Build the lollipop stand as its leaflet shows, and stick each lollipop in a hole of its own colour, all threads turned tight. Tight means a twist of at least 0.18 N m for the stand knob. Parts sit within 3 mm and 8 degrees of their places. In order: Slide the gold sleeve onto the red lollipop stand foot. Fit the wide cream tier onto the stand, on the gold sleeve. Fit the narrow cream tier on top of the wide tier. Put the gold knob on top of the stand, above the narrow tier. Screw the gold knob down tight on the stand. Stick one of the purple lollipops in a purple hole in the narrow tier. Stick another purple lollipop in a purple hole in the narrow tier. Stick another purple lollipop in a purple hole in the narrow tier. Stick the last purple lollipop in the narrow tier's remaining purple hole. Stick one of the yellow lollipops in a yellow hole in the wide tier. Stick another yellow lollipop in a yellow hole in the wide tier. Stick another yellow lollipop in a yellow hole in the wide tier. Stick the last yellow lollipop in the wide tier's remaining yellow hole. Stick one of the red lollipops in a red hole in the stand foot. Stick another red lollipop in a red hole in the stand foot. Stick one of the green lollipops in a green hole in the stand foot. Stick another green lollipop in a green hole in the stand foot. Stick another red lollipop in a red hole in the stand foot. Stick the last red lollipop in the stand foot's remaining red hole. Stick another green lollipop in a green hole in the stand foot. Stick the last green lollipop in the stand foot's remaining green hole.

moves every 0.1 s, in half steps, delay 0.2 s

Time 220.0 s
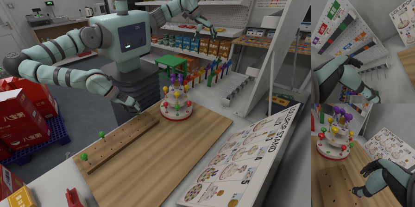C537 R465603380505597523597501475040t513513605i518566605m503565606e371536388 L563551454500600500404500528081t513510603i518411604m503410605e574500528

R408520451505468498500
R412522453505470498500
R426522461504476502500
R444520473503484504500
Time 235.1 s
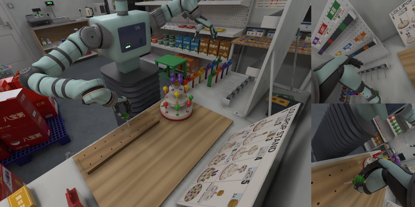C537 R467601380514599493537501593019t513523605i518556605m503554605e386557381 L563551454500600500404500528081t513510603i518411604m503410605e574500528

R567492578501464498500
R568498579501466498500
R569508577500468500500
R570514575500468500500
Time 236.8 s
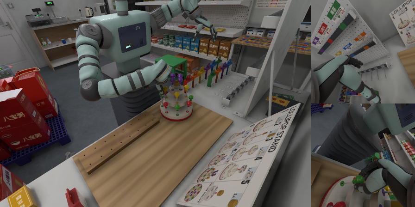C537 R504606420516599502482500598019t513523605i518556605m503554605e435570380 L563551454500600500404500528081t513510603i518411604m503410605e574500528

hold
Rt500511497
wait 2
R497504501
R497510501
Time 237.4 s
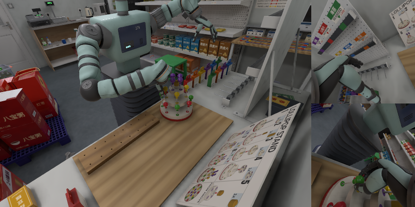C537 R504606420516599503482500598019t512523604i518556605m503554605e434571380 L563551454500600500404500528081t513510603i518411604m503410605e574500528

R497514501
R497516501
hold
R499500502
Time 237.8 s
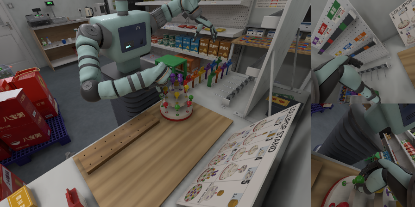C537 R504610420516599503482500598019t512523604i518556605m503554605e434573381 L563551454500600500404500528081t513510603i518411604m503410605e574500528

hold
hold
R497504501t500508498i499494499m501497499
R497510501t500503500i500498500m500499500
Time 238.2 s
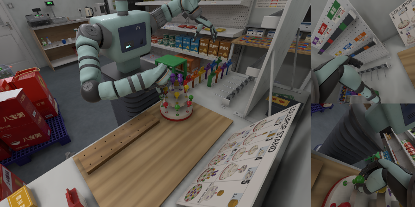C537 R504610420516599503482500598019t512523604i518556605m503554605e434573381 L563551454500600500404500528081t513510603i518411604m503410605e574500528

R499510502t500499500i500501500m500501500
R499506502t500499500i500501500m500501500
R497502501t500499500i500502500m500502500
Rt500498500i500503500m500503500
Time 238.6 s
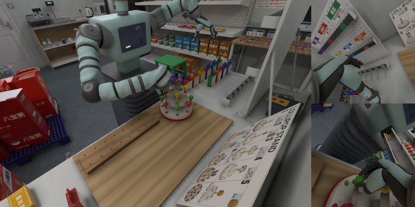C537 R504613420516599503482500598022t512521605i518557606m503555606e434574382 L563551454500600500404500528081t513510603i518411604m503410605e574500528

R497496501t500494500i500506500m500507500
R497490501t500492500i500508500m500509500
R496482500
R489474499
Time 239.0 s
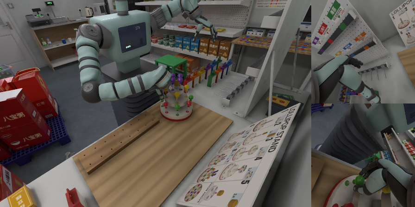C537 R504612420516599503482500598032t512517605i518562606m503562606e433574382 L563551454500600500404500528081t513510603i518411604m503410605e574500528

R475468491500500504500
R460466482501500507500
R444462474499500511500
R433458468497500514500e457458479
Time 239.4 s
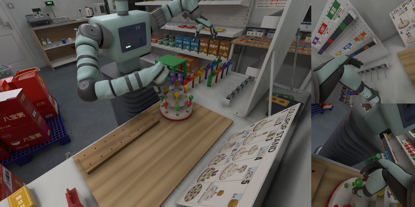C537 R497605417513599502482500598040t512513605i518566606m503566606e430569379 L563551454500600500404500528081t513510603i518411604m503410605e574500528

R431458464498500515500
R434460466499500513500
R445468472499500511500
R459476479500498509500
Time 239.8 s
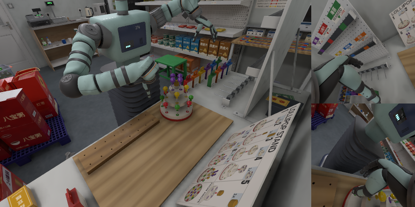C537 R484597410504600500483500598040t512513605i518566606m503566606e419559374 L563551454500600500404500528081t513510603i518411604m503410605e574500528

R478486490
R492496498
hold
hold
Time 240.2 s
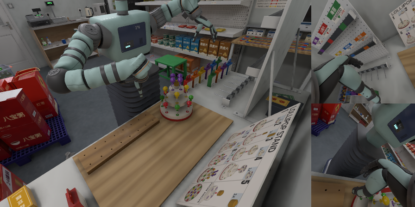C537 R478595407500600500482500598040t512513605i518566606m503566606e414555373 L563551454500600500404500528081t513510603i518411604m503410605e574500528

hold
hold
hold
hold
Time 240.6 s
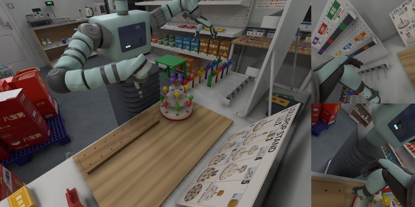C537 R478595407500600500482500598040t512513605i518566606m503566606e414555373 L563551454500600500404500528081t513510603i518411604m503410605e574500528

hold
hold
hold
hold
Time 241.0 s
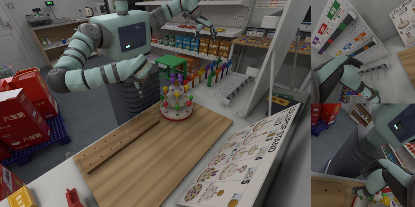C537 R478595407500600500482500598040t512513605i518566606m503566606e414555373 L563551454500600500404500528081t513510603i518411604m503410605e574500528

done
